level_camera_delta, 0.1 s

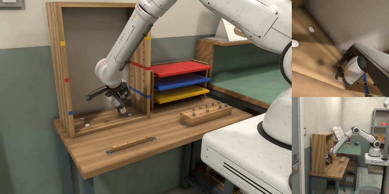R -104 454 1020, 38 90 20, -39 -5 92, 0, tips 24 50 155, 26 77 157, 9 64 89, -14 61 80, -31 60 72. Base. Camera 480, 0 35 94, 100 0 0

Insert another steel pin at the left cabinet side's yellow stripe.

R500485500502498500500t501508496i501493496m500500500r500500500l501500500 B500500500
